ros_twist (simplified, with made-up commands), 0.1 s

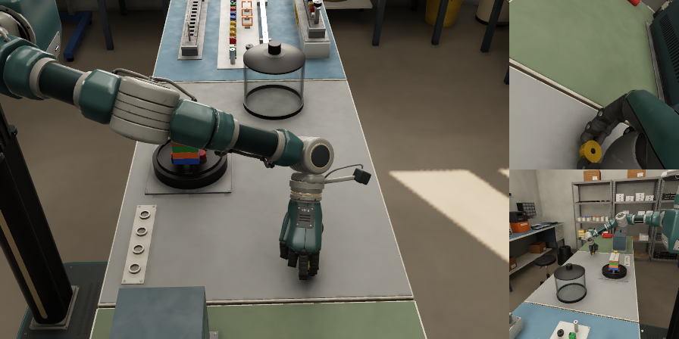R 651 -365 17, 1 -1 -100, -17 -99 0, 18, tips 15 26 124, 24 56 126, 7 62 125, -10 41 66, -21 39 59. Base. Camera 537 -1034 832, 1 76 -65, 100 -2 0

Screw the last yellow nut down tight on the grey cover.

twist: {linear: {x: -0.001, y: 0.002, z: 0.054}, angular: {x: 0.00, y: 0.00, z: 0.00}}
gripper: {position: 0.002}
thumb: {thumb_x: 0.000, thumb_y: 0.000, thumb_z: 0.000}
index: {index_x: -0.002, index_y: -0.011, index_z: 0.000}
middle: {middle_x: 0.000, middle_y: 0.000, middle_z: 0.000}
ring: {ring_x: 0.000, ring_y: 0.000, ring_z: 0.000}
little: {little_x: 0.000, little_y: 0.000, little_z: 0.000}
cmd_vel: {linear: {x: 0.000, y: 0.000}, angular: {z: 0.00}}
